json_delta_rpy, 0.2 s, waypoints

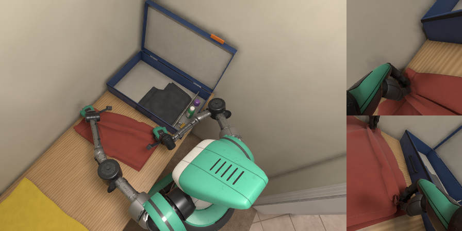R 407 -62 30, 1 0 -100, 96 -29 1, 0, tips 12 39 124, 24 50 125, 6 53 126, -10 42 58, -22 41 52. L 750 166 29, 1 -1 -100, -100 7 -1, 0, tips 18 -35 125, 24 -51 126, 7 -50 125, -10 -42 58, -22 -41 52. Base. Camera 104 269 1265, 26 -37 -89, -63 -77 14

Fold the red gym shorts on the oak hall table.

{"right": {"position": {"x": -0.4, "y": -0.8, "z": -0.6}, "rotation": {"roll": -0.2, "pitch": 0.2, "yaw": -0.1}, "grip": 0.35, "thumb": {"thumb_x": 3.0, "thumb_y": -19.0, "thumb_z": 1.0}, "index": {"index_x": 0.3, "index_y": 19.9, "index_z": 0.5}, "middle": {"middle_x": 0.0, "middle_y": 17.0, "middle_z": -1.0}, "ring": {"ring_x": 0.0, "ring_y": -2.0, "ring_z": 8.0}, "little": {"little_x": 0.9, "little_y": -1.3, "little_z": 6.0}}, "left": {"position": {"x": 1.0, "y": 1.2, "z": 0.0}, "rotation": {"roll": 0.1, "pitch": -0.2, "yaw": 0.0}, "grip": 0.35, "thumb": {"thumb_x": -3.0, "thumb_y": 15.0, "thumb_z": -1.0}, "index": {"index_x": 0.0, "index_y": -18.0, "index_z": -1.0}, "middle": {"middle_x": 0.0, "middle_y": -23.0, "middle_z": 0.0}, "ring": {"ring_x": 0.0, "ring_y": 2.0, "ring_z": 8.0}, "little": {"little_x": 1.0, "little_y": 1.0, "little_z": 5.0}}}
